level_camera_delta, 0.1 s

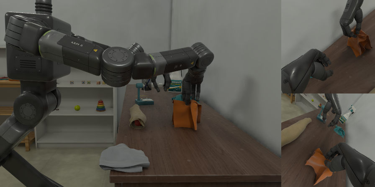R 193 205 912, 0 100 2, 0 -2 100, 1, tips 16 41 123, 21 57 125, 4 58 125, -12 53 122, -28 54 109. L 106 180 1092, 17 99 -1, -99 17 3, 18, tips 15 -30 125, 21 -64 126, 4 -63 126, -12 -63 122, -27 -66 109. Base. Camera 1108, 0 18 98, 100 -1 0

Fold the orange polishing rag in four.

R501483500500500500499t501515494i499490496m501495498r500500499l500500500 L500500500t500499500i500500500m500500500r500500500l500500500 B500500500
